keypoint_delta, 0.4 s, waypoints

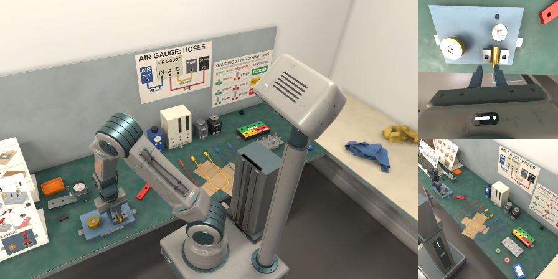R -349 1027 753, 0 100 -1, 81 1 59, 26. Base. Camera 1908, 2 63 77, 100 -3 0

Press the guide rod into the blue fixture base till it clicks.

R396474526519499491481499511 B500500500
